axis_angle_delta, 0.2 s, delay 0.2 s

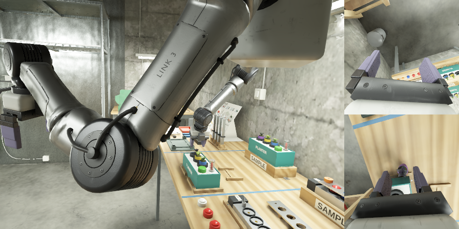R 313 -450 995, 22 -33 -92, -83 -55 0, 52. L 495 294 1194, 8 -7 -99, 10 -99 7, 94. Base. Camera -4 612 1345, 40 -90 -18, -91 -41 4

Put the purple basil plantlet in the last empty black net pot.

right position: 0.3 -0.3 -3.1; rotation: -0.32 -0.62 0.71 0.7
left position: 0.0 0.0 0.0
base: 0.0 0.0 0.0
